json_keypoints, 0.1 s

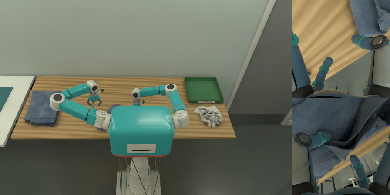R 329 33 60, -34 -1 -94, -94 0 34, 50, tips 0 -32 123, 96 0 108, 0 32 123, -92 0 112. L 343 372 181, 0 1 -100, 0 -100 -1, 50, tips 0 31 123, 95 0 109, 0 -32 123, -93 0 112. Base. Camera -1010 53 1643, 70 -5 -71, -3 -100 4
{"right": {"points": [370.4, 33.3, 172.7, 362.4, 32.4, 47.9, 296.6, 32.7, 71.8], "thumb": [0.0, -31.9, 123.2], "index": [96.4, 0.0, 108.1], "middle": [0.0, 31.5, 123.2], "ring": [-92.3, 0.0, 112.0]}, "left": {"points": [343.4, 370.6, 300.6, 343.3, 336.7, 180.3, 343.3, 406.6, 180.9], "thumb": [0.0, 31.3, 123.0], "index": [95.5, 0.0, 109.3], "middle": [0.0, -31.9, 123.2], "ring": [-92.6, 0.0, 111.7]}, "base": [0.0, 0.0, 0.000]}

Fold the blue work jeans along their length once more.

{"right": {"points": [359.0, 32.9, 166.4, 350.9, 32.0, 41.7, 285.2, 32.4, 65.5], "thumb": [0.0, -31.3, 123.6], "index": [96.5, 0.0, 108.0], "middle": [0.0, 31.3, 123.4], "ring": [-96.2, 0.0, 108.1]}, "left": {"points": [343.3, 370.5, 300.6, 343.3, 336.8, 180.3, 343.3, 406.4, 180.9], "thumb": [0.0, 31.4, 123.0], "index": [96.6, 0.0, 108.6], "middle": [0.0, -31.6, 123.1], "ring": [-96.1, 0.0, 108.4]}, "base": [0.2, 0.0, 0.000]}
